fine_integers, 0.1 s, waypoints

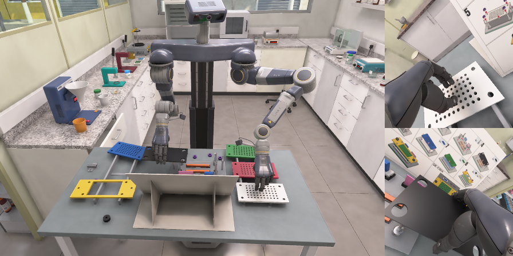R 347 -182 121, 5 0 -100, 100 -2 5, 96, tips 14 -13 122, 21 111 122, 4 107 125, -13 109 121, -27 99 105. L 506 248 77, 5 0 -100, -100 3 -5, 24, tips 15 -27 124, 23 -66 126, 6 -67 125, -10 -40 66, -21 -39 59. Base. Camera 1283 -4 854, -85 -4 -52, -3 100 -2
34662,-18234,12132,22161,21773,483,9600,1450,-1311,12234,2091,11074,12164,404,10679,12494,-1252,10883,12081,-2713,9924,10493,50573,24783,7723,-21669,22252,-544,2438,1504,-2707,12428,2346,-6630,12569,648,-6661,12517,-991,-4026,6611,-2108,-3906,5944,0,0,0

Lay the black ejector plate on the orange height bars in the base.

34247,-10744,12700,22185,21952,419,9122,1244,1399,12643,2100,9363,12640,374,9843,12588,-1193,10194,12278,-2755,10140,10395,50580,24803,7711,-21695,22191,-586,2406,1489,-2673,12432,2336,-6683,12532,680,-6736,12521,-998,-4036,6620,-2158,-3904,5952,46,25,3
